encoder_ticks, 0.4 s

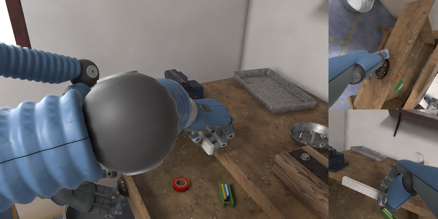R joints 102 3 61 87 -136 -44 110, 755 217 220, 14 31 -94, 96 17 21, 13, tips 27 53 198, 37 93 199, 7 91 199, -22 89 193. L joints 67 31 38 133 -22 107 103, 472 196 82, 96 -27 10, -20 -35 92, 0, tips 106 -152 127, 42 -130 167, 8 -136 177, -24 -126 169. Torso joints 274. Camera 447 -559 798, 19 85 -50, 98 -22 -1
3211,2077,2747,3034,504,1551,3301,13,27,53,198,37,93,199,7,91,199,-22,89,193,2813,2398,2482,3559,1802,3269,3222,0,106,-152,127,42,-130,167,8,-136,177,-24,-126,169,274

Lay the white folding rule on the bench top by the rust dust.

3194,2033,2720,2809,742,1691,3046,0,28,72,192,37,83,196,7,90,198,-22,87,193,2808,2397,2491,3566,1814,3272,3223,0,106,-152,127,40,-127,166,8,-135,177,-24,-126,168,274
